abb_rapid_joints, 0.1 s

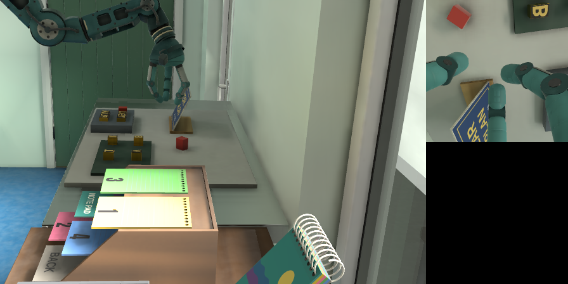R joints -29 35 74 -27 -81 -140, 566 216 145, -2 -2 -100, -97 24 2, 29, tips 0 -40 153, 12 7 153, -12 7 152. Torso joints 845. Camera 1122 -1120 517, -28 90 -33, 95 31 5
MoveAbsJ [-29.4,35.5,74.3,-26.9,-81.0,-139.8], vmax, fine, tool0;
g_MoveTo 28.6;
Set_thumb [0.0,-40.3,152.5];
Set_index [11.7,6.8,153.0];
Set_middle [-12.2,7.0,152.2];
Set_torso [845.0];

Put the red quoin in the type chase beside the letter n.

MoveAbsJ [-25.9,41.1,65.2,-27.9,-77.7,-136.3], vmax, fine, tool0;
g_MoveTo 28.5;
Set_thumb [0.0,-39.7,153.3];
Set_index [11.6,6.7,153.0];
Set_middle [-12.5,7.2,152.0];
